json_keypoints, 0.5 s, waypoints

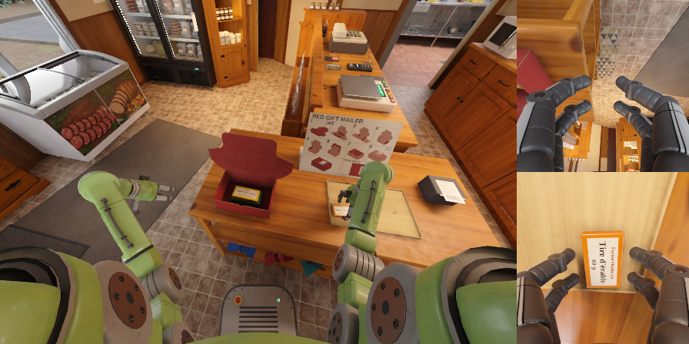R 453 -389 899, -1 1 -100, -100 7 1, 66, tips 18 -41 147, 18 40 146, -18 41 147, -18 -40 146. L 477 380 1000, 47 -15 -87, 23 97 -5, 30, tips 18 23 147, 18 -23 147, -18 -23 147, -18 23 147. Base. Head 0 52. Camera 108 0 1600, 62 0 -79, 0 -100 0
{"right": {"points": [453.7, -390.3, 1018.8, 495.5, -392.2, 898.5, 410.0, -386.2, 899.2], "thumb": [18.4, -41.2, 146.8], "index": [18.4, 40.5, 146.4], "middle": [-18.4, 40.8, 146.5], "ring": [-18.4, -40.3, 146.5]}, "left": {"points": [421.2, 398.3, 1104.4, 482.9, 404.3, 998.7, 471.5, 355.9, 1001.0], "thumb": [18.2, 22.9, 146.9], "index": [18.4, -22.8, 146.5], "middle": [-18.4, -22.7, 146.5], "ring": [-18.4, 22.8, 146.6]}, "base": [0.0, 0.0, 0.000], "head": [0.000, 0.902]}

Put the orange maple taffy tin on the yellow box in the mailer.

{"right": {"points": [452.5, -389.8, 998.8, 496.6, -392.8, 878.9, 409.0, -385.7, 878.7], "thumb": [18.4, -41.7, 146.8], "index": [18.4, 41.6, 146.3], "middle": [-18.4, 41.9, 146.5], "ring": [-18.4, -41.5, 146.4]}, "left": {"points": [421.1, 399.1, 1104.1, 482.8, 404.9, 998.4, 471.4, 356.7, 1000.8], "thumb": [18.2, 22.6, 147.2], "index": [18.4, -23.4, 146.6], "middle": [-18.4, -23.0, 146.9], "ring": [-18.4, 22.8, 147.1]}, "base": [-0.1, 0.5, 0.000]}
